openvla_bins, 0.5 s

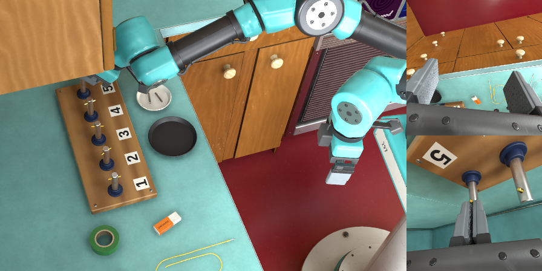R -263 -139 1535, -63 36 69, -17 80 -57, 3. L 264 43 1327, -8 56 82, -3 83 -56, 94. Camera 1301, 8 -56 -82

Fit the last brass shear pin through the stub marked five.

125 127 128 128 128 128 0 128 128 128 128 128 128 255
